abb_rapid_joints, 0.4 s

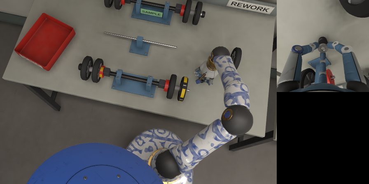R joints -127 -39 -127 100 -34 58 -17, 517 -119 59, 3 3 -100, 88 47 3, 26, tips 0 -20 146, 18 11 147, -18 10 146. Torso joints 440. Base. Camera -12 115 1293, 30 5 -95, 19 -98 0
MoveAbsJ [-126.6,-38.7,-127.4,100.0,-34.0,57.7,-16.8], vmax, fine, tool0;
g_MoveTo 25.7;
Set_thumb [0.0,-20.4,146.4];
Set_index [17.8,11.3,146.7];
Set_middle [-18.2,10.5,146.3];
Set_torso [440.2];
Set_base [0.0,0.0,0.0];

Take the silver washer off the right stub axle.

MoveAbsJ [-127.6,-39.3,-127.6,100.5,-36.9,57.2,-14.2], vmax, fine, tool0;
g_MoveTo 10.8;
Set_thumb [0.0,-17.3,144.8];
Set_index [13.4,8.7,145.0];
Set_middle [-15.2,8.3,144.6];
